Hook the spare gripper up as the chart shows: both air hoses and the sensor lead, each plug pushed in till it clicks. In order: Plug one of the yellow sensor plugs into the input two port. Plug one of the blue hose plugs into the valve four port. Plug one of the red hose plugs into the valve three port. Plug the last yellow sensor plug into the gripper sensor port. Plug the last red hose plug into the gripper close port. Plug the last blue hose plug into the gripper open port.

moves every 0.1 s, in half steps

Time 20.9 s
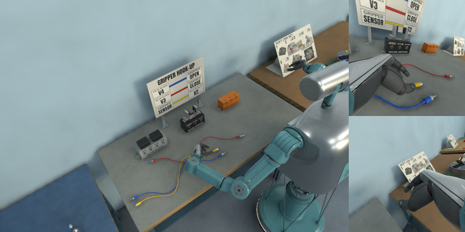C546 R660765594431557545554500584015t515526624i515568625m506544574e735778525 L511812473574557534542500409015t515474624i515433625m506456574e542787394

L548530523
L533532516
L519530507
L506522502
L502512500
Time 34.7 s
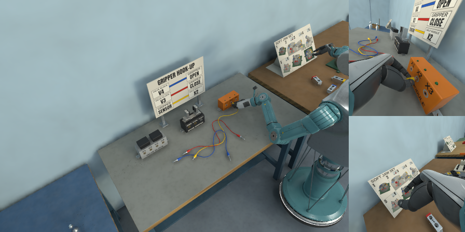C546 R713765629431557545554499584015t515526624i515568625m506544574e789778560 L564810566457559569585500553000t517463624i516441625m507455563e614798476

hold
L499500512
L497500512
hold
hold
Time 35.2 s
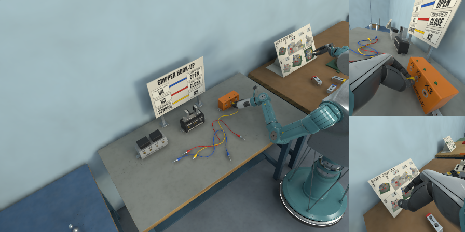C546 R713765628431557545554499584015t515526624i515568625m506544574e789778560 L564810567457559569585500553000t518463624i516442625m507455563e614798477

hold
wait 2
L495500512
L493500515
hold
L495500514
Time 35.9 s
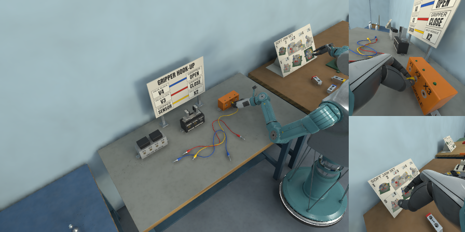C546 R713765629431557545554499584015t515526624i515568625m506544574e789778560 L563810568457559569585500553000t518463624i516442625m507455563e614797477

hold
hold
hold
L498500504t501488496i502514495
L500502500t501500500i500501500
Lt500501500i500499500
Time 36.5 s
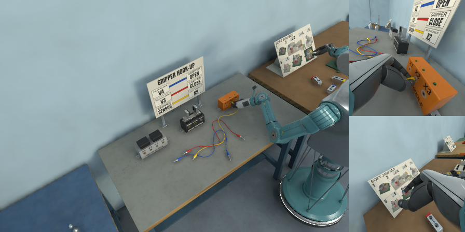C546 R713765629431557545554500584015t515526624i515568625m506544574e789778560 L563810567458558569585500552001t518464624i516441626m507455563e614798477

Lt500501500i500499500
Lt500502500i500498500
Lt500502500i500498500
L500500500t499509500i500492499m500501504
L500498498t498508500
